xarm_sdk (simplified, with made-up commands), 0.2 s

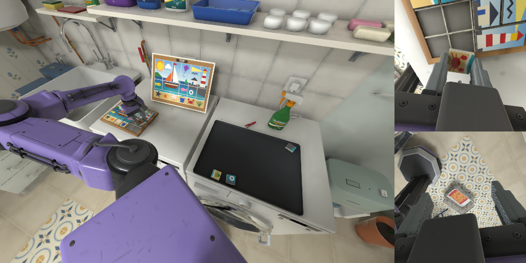R 257 -561 464, 0 0 -100, 0 -100 0, 94. L 182 631 63, 0 -1 -100, 100 8 0, 37. Base. Head 50 52. Camera 98 58 608, 39 47 -79, 77 -64 0
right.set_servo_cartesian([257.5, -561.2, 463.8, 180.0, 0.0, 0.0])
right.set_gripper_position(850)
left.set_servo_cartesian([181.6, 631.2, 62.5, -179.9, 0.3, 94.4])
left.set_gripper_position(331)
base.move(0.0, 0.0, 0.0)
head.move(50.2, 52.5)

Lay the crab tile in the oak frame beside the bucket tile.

right.set_servo_cartesian([257.7, -561.3, 463.8, 180.0, 0.0, 0.0])
left.set_servo_cartesian([131.0, 665.7, 49.4, -179.6, -0.1, 112.4])
left.set_gripper_position(0)
head.move(50.1, 52.4)
